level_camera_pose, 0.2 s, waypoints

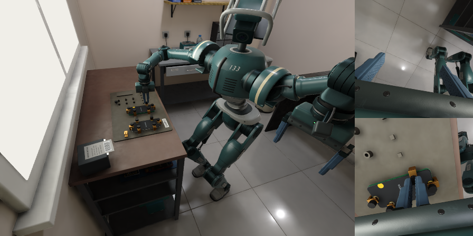R -174 591 910, 1 100 -2, 98 0 22, 8. L 330 331 288, 0 100 0, -54 0 84, 110. Base. Camera 649, 2 62 78, 100 -4 0
R457648477501600498598500522008 L582583322500600500446500584110 B500500500

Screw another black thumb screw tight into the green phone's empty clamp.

R457648477502600498599498513009
